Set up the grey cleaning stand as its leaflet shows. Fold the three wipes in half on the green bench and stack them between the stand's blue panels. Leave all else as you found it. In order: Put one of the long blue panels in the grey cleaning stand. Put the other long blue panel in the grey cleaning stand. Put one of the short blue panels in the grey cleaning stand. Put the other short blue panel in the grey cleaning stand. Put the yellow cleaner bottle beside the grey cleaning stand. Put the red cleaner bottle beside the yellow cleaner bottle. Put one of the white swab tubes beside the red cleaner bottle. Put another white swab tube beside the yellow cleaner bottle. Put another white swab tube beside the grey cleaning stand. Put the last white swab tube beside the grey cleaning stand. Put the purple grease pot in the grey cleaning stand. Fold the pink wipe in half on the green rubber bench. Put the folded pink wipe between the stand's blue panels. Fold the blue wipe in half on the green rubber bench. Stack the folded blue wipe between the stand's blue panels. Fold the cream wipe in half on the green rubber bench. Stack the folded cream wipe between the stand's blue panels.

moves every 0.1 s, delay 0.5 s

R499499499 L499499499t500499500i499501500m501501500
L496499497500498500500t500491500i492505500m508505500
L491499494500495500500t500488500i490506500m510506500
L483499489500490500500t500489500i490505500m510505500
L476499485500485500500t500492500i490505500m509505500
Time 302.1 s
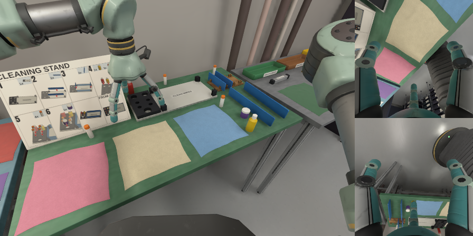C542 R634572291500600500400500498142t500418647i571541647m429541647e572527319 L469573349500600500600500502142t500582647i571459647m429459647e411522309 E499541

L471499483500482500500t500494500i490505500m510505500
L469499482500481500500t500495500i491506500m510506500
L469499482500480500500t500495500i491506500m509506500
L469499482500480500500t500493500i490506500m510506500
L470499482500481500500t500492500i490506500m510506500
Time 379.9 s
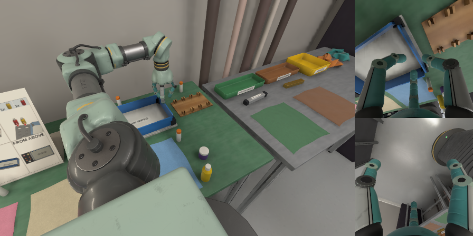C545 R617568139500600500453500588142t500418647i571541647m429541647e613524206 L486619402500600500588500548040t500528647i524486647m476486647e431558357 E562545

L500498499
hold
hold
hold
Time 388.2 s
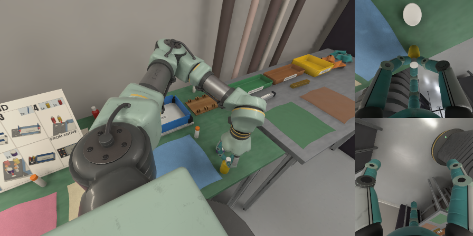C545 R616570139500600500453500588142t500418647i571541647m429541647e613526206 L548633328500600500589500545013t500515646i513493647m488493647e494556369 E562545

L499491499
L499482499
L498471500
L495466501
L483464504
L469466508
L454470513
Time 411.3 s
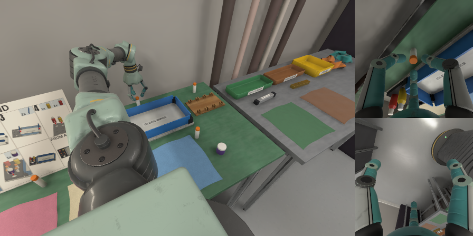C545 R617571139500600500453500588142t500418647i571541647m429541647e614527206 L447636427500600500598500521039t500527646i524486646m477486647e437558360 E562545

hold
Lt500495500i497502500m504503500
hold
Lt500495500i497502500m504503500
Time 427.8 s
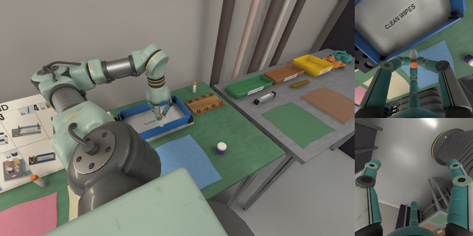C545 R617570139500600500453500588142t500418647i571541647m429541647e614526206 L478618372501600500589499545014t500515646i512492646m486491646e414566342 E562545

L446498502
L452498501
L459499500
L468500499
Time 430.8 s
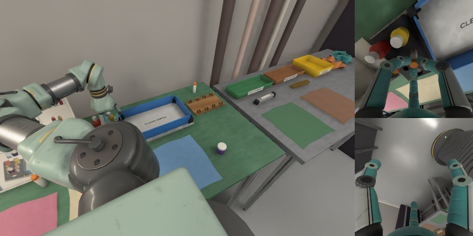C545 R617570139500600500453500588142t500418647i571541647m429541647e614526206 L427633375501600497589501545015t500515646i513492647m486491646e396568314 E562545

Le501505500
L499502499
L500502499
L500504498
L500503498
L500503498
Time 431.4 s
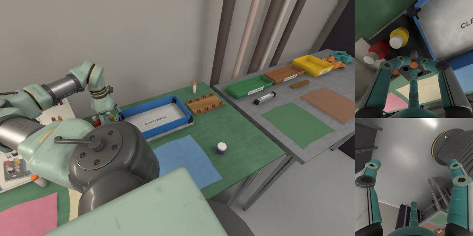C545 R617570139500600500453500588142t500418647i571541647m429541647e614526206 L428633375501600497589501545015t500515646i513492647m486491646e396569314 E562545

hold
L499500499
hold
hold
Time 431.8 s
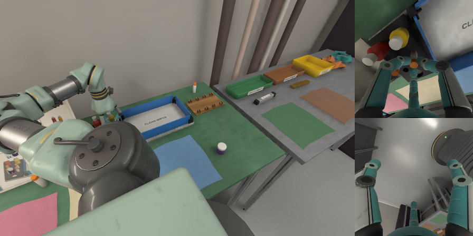C545 R617571139500600500453500588142t500418647i571541647m429541647e614527206 L428635375501600497589501545015t500515646i513492647m486491646e396571313 E562545

Li489505495
hold
Lt500495497i493504496m508504496
L500499499t500498499i498501499m503501499
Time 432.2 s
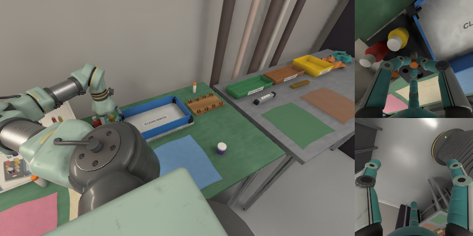C545 R617571139500600500453500588142t500418647i571541647m429541647e614527207 L428635375501600497589501545014t500515646i513492647m486491646e396571313 E562545

L500498499t500501500i501500500m499500500
Lt500502500i502499500m498499500
Lt500503500i503498500m497498500
Lt500504500i504498500m497498500
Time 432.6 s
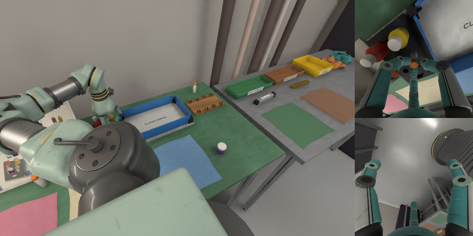C545 R617571139500600500453500588142t500418647i571541647m429541647e614527207 L427635375501600497589501545014t500515646i512492647m486492646e396571313 E562545

Lt500509500i509495500m492496500
Lt500508500m494497500
hold
hold
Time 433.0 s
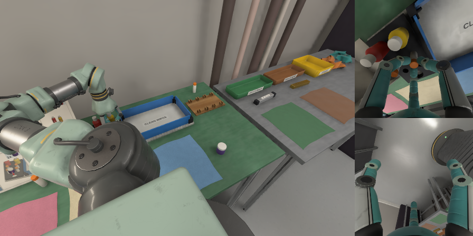C545 R617571139500600500453500588142t500418647i571541647m429541647e614527207 L428635375501600497589501545019t500517647i514491647m484491646e396571313 E562545

Lt500501500i501500500
hold
L500498499
L500492499
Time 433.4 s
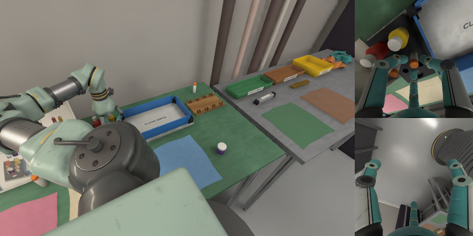C545 R617571139500600500453500588142t500418647i571541647m429541647e614527206 L428635375501600497589501545035t500526647i522487647m478487646e396571313 E562545

L500485499
L502477499
L507474501501501500500
L523475509502503500500e506492517
L539479517503505501500e512496528
L548487523503506501500e519500538
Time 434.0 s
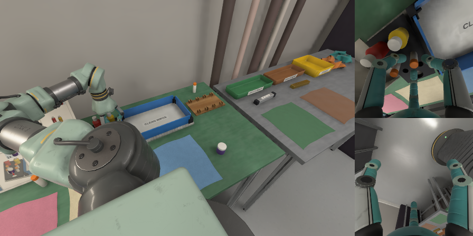C545 R617570139500600500453500588142t500418647i571541647m429541647e614527206 L428634375501600497589501545038t500527647i523486647m477487646e396570314 E562545

L546493525502506501500e522498540
R500499499 L541497528500506500500e525497541
L537498532500506500500e527497540
L535497536500506499500e532496543
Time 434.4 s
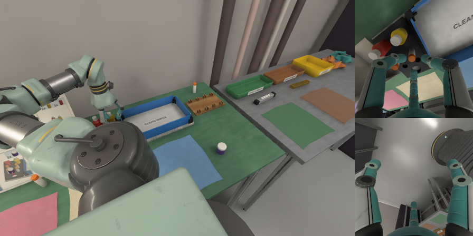C545 R617570139500600500453500588142t500418647i571541647m429541647e615527207 L432626377501600498590500543038t500527647i523486647m477487646e398566319 E562545

L533497539500506500500e534494541
L530498543500506500500e537493540
L528498547501507500500
L525498551501507500500
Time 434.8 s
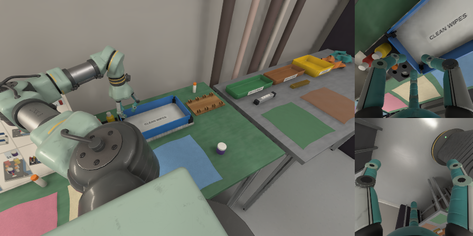C545 R617570139500600500453500588142t500418647i571541647m429541647e614526206 L450624388500600500594500535038t500527647i523486647m477487646e406565333 E562545

L522498552501506500500
L517497546501505500500
L512497536
L506497521501502500500
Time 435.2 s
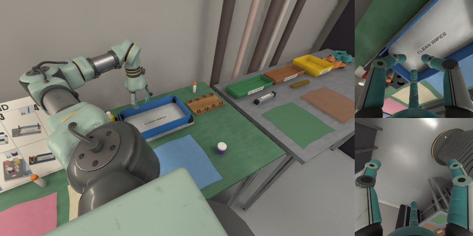C545 R617570139500600500453500588142t500418647i571541647m429541647e614526206 L462623403500600499596500528038t500527647i523486647m477487646e419563347 E562545

hold
hold
L499498498
hold
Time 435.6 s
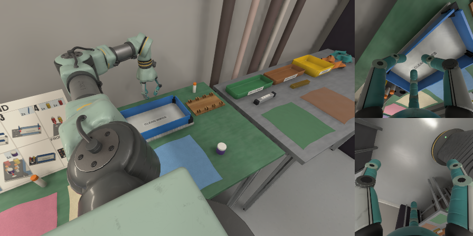C545 R617570139500600500453500588142t500418647i571541647m429541647e614526206 L468623419500600499598500522038t500527647i523486647m477487646e435558359 E562545

hold
B504500500
B513500500
B523500500
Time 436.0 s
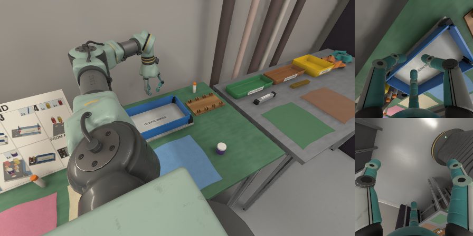C545 R617570138500600500453500588142t500418647i571541647m429541647e614526206 L469623423500600500598500521038t500527647i523486647m477487646e437557360 E562545

L503499500500500500500 B532500500
B540500499
L503499500 B547500499
B552500499
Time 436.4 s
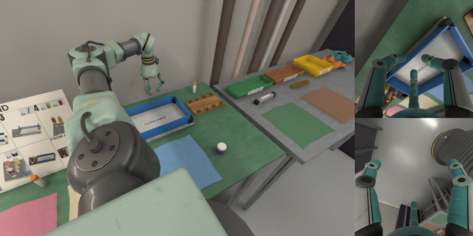C545 R617570139500600500453500589142t500418647i571541647m429541647e616527207 L470623423500600500598500521038t500527647i523486647m477487646e439557361 E562545

B556500500
B557500500
B557500499
B555500499
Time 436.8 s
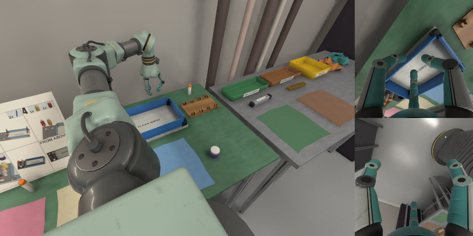C545 R618570139500600500453500589142t500418647i571541647m429541647e617527208 L470623423500600500598500521038t500527647i523486647m477487646e441557362 E562545

B552500499
B547500500
B540500499
B532500500
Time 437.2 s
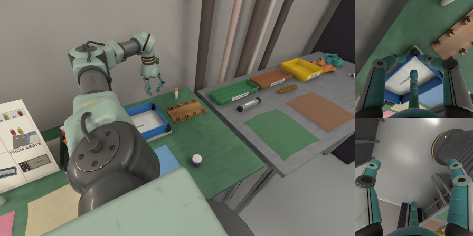C545 R617571139500600500453500588142t500418647i571541647m429541647e614527206 L469623423500600500598500521038t500527647i523486647m477487646e437557360 E562545

B523500500
B514500500
hold
hold
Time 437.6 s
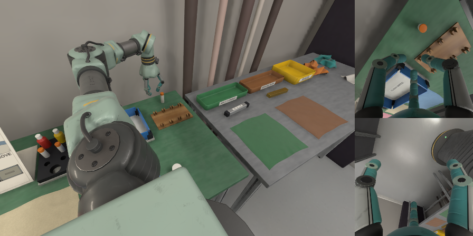C545 R616571138500600500453500588142t500418647i571541647m429541647e615526206 L469623423500600500598500521038t500527647i523486647m477487646e438557360 E562545

hold
hold
hold
hold
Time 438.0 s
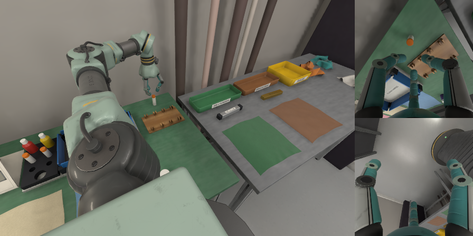C545 R616570138500600500453500588142t500418647i571541647m429541647e613526205 L468623422500600500598500521038t500527647i523486647m477487646e435557359 E562545

hold
hold
hold
hold
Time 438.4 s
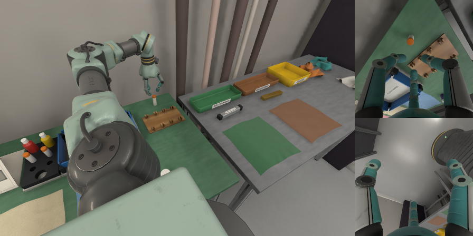C545 R617570139500600500454500589142t500418647i571541647m429541647e615526206 L469623423500600500598500521038t500527647i523486647m477487646e438557360 E562545

hold
hold
L500505507
L500511515
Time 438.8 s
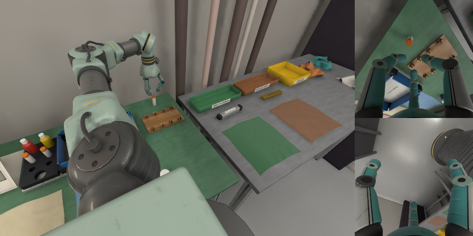C545 R617571139500600500453500588142t500418647i571541647m429541647e614526206 L469623423500600500598500521038t500527647i523486647m477487646e437557360 E562545

L500515522
L500514522
L499509515
hold
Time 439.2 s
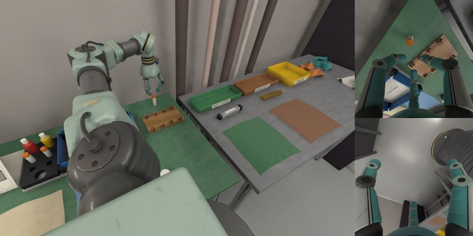C545 R617570139500600500453500589142t500418647i571541647m429541647e614526206 L469624423500600500598500521038t500527647i523486647m477487646e438557360 E562545

L499499500
hold
hold
hold
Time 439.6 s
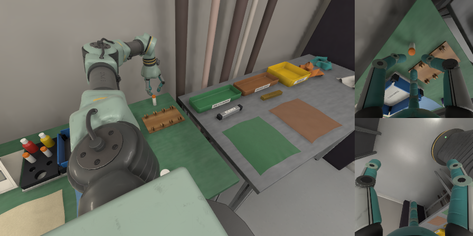C545 R617570139500600500453500588142t500418647i571541647m429541647e614526206 L469629431500600500598500521038t500527647i523486647m477487646e449556365 E562545

hold
L500501498
L499504498
L499508497
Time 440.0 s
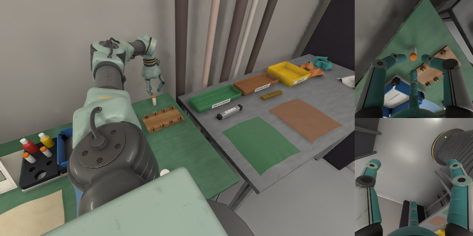C545 R617570138500600500453500588142t500418647i571541647m429541647e614526206 L469630432500600500598500521038t500527647i523486647m477487646e449556365 E562545

L499511497
L499513497
L499514498
L499511498
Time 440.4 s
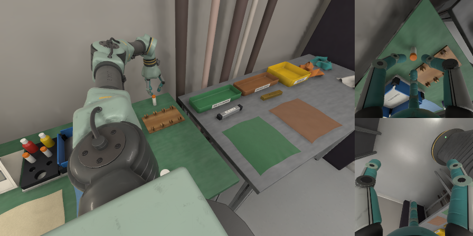C545 R617570138500600500453500589142t500418647i571541647m429541647e614526206 L469630432500600500598500521038t500527647i523486647m477487646e449556365 E562545

L500508498
hold
L499500498500499500500
hold
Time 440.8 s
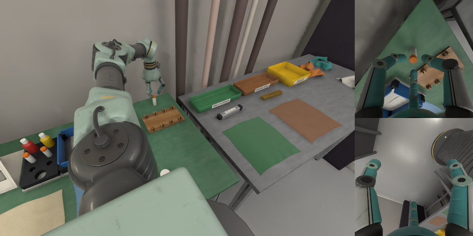C545 R617570138500600500453500588142t500418647i571541647m429541647e614526206 L469635431500600500598500521038t500527647i523486647m477487646e451557366 E562545

hold
L500498498
Lt500496500i496502500m503502500
Lt500495500i495503500m504502500
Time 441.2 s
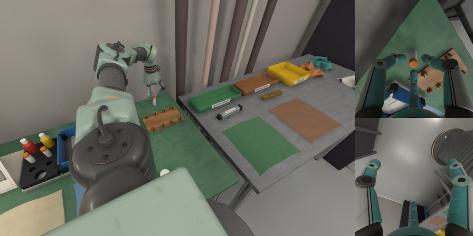C545 R617570138500600500453500588142t500418647i571541647m429541647e614526206 L469638431500600500598500521038t500527647i523486647m477487646e452558366 E562545

Lt500495500m504502500
Lt500495500i495503500m504502500
Lt500495500i495503500m504502500
Lt500495500i495503500m504502500
Lt500495500i495503500m504503500
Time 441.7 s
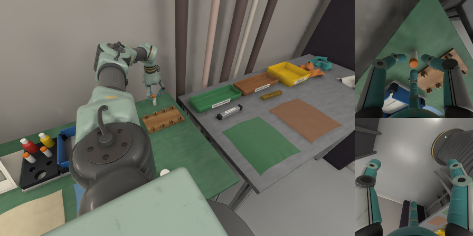C545 R617570138500600500453500589142t500418647i571541647m429541647e614526206 L469638431500600500598500522034t500525647i522487647m478487646e452558366 E562545

Lt500495500i495503500m504503500
Lt500497500i497502500m504503500
Lt500497498i494503497m505503498
Lt500493496i489506493m510506494
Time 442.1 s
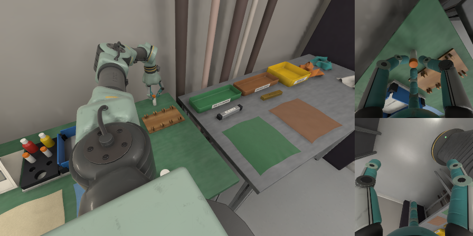C545 R617570138500600500453500588142t500418647i571541647m429541647e614526206 L469638431500600500598500521020t500518647i515491647m483490646e452558366 E562545

Lt500489494i485509490m514508491
Li487508492
hold
hold
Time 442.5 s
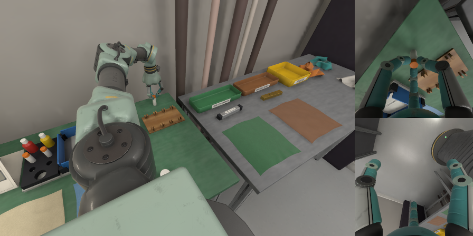C545 R617570138500600500453500588142t500418647i571541647m429541647e614526206 L469638431500600500598500521016t500516647i514492648m485491647e452558366 E562545

hold
hold
L500491498
L500484498
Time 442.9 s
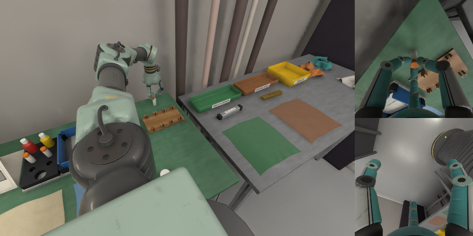C545 R617570138500600500453500588142t500418647i571541647m429541647e614526206 L469638431500600500598500521014t500515646i512493646m486492646e452558366 E562545

L500472498
L500464496
L503458487500498500500
L506457476500496500500
L508465465500492500500
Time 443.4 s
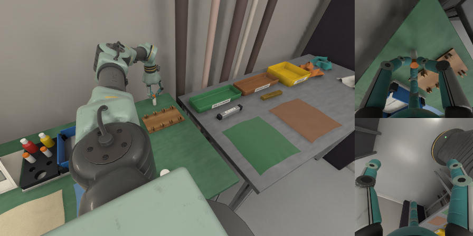C545 R617570138500600500453500588142t500418647i571541647m429541647e614526206 L469636431500600500598500521014t500515646i512493646m486492646e451557365 E562545

L508476458500490500500
L506487452499487501500e468511481
L505493450499486500500e470514481
L504496454499487500500
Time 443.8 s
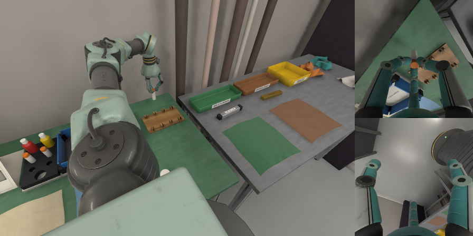C545 R617570138500600500453500588142t500418647i571541647m429541647e614526206 L470623428500600500597500523014t500515646i512493646m486492646e443556363 E562545

L502498463500490500500
L501498477
hold
hold
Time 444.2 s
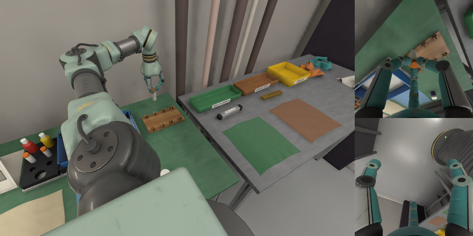C545 R617570139500600500453500589142t500418647i571541647m429541647e614526206 L473617412500600500593500537014t500515646i512493646m486492646e430559356 E562545

L500498499499500500500
hold
hold
hold
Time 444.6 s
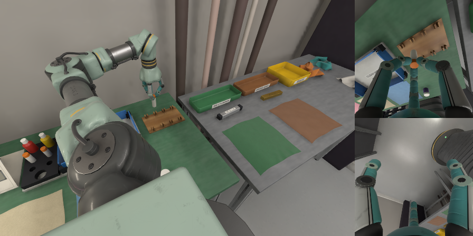C545 R617570139500600500453500589142t500418647i571541647m429541647e614526206 L473617403499600500589500545014t500515646i512493646m486492646e425562352 E562545

B496499500
B488498500
B478497499
B468495499
